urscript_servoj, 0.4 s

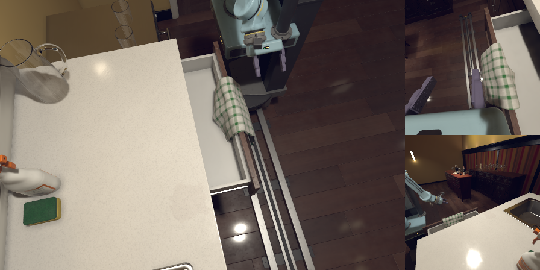R joints -83 15 -9 137 -26 -32 -149, 146 470 1010, -1 80 -60, 100 1 0, 72. Torso joints 495. Base. Camera 399 936 1739, -4 -37 -93, -98 21 -4
servoj([-1.4445, 0.2539, -0.1638, 2.3851, -0.4514, -0.5549, -2.6056])
rq_move(0)
set_torso([0.495])
set_base([0.000, 0.000, 0.0000])

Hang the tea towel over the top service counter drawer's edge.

halt
